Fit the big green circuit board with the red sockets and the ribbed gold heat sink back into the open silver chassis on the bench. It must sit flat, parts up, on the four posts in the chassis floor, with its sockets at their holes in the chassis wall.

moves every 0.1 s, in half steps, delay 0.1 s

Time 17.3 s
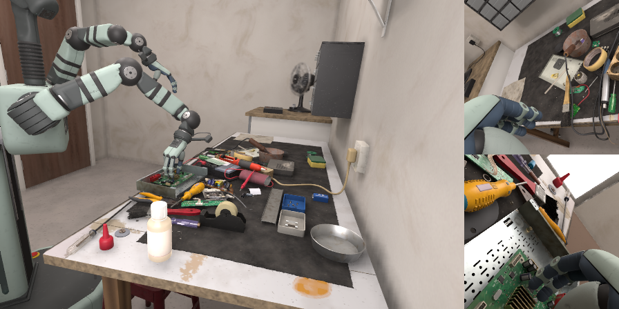C516 R454578459493600502458499409029t513519604i521561605m505560606r491536547e412495469 L427510528501600500413500451080t513510603i518411604m503411605r489410602e338465532

R492440498t500490500i499509500m500510500r500499505e467472522
R488434499i500507500r500499505
R482432497i500504500
R478438495r500500502
R476448495
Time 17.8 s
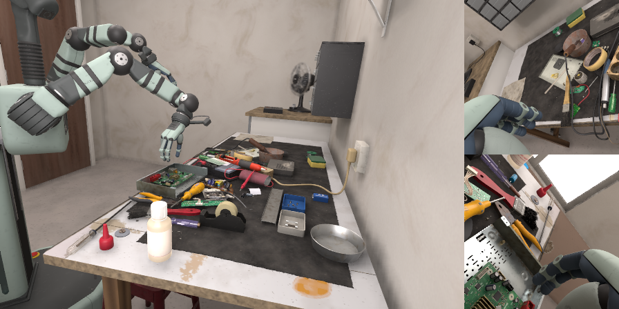C516 R452562458493600502458499409048t512509604i520570605m505570606r491533555e404487472 L427510528501600500413500451080t513510603i518411604m503411605r489410602e338466532

R476458495
R478468495
R484476497
R488484497
R494492498498502500500
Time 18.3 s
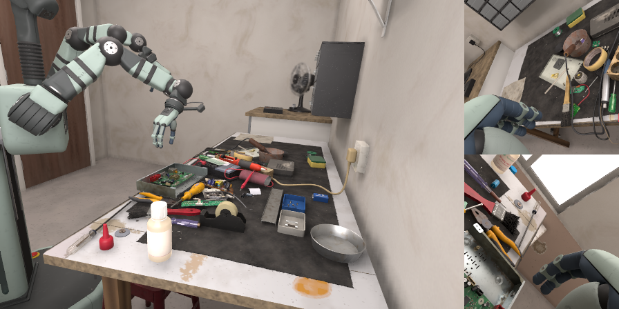C516 R447552457493600503458500409049t512508604i520570605m505570606r491534555e397481473 L427510528501600500413500451080t513510603i518411604m503411605r489410602e338466532

R496498500
R498500502500500500500
hold
hold
hold
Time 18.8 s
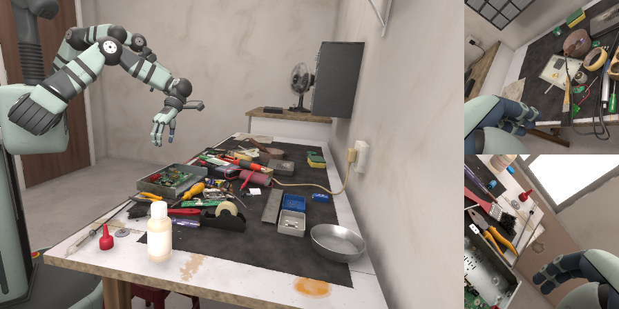C516 R446551457493600502458499409049t512508604i520570605m505570606r491534555e396481473 L427510528501600500413500451080t513510603i518411604m503411605r489410602e338466532

hold
hold
hold
hold
hold
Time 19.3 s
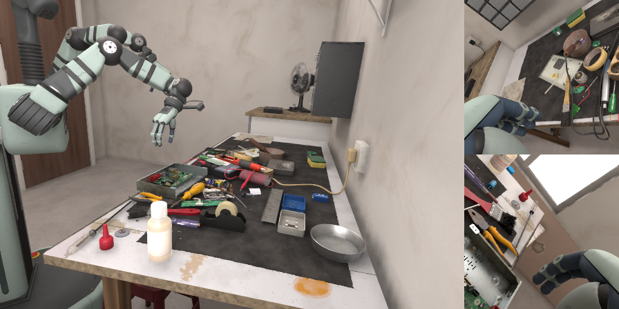C516 R446551457493600502458499409049t512508604i520570605m505570606r491534555e396481473 L427510528501600500413500451080t513510603i518411604m503411605r489410602e338466532

done
